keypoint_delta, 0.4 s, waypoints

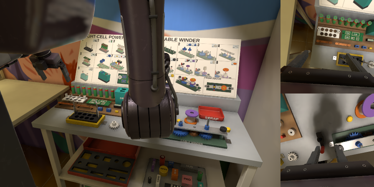R 70 369 615, 0 100 1, 93 0 -38, 42. L -381 273 730, 7 94 34, 98 0 -19, 110. Base. Camera 457, 0 43 90, 100 -1 0

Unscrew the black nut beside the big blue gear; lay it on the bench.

R532507471507501511493501485 L500500500
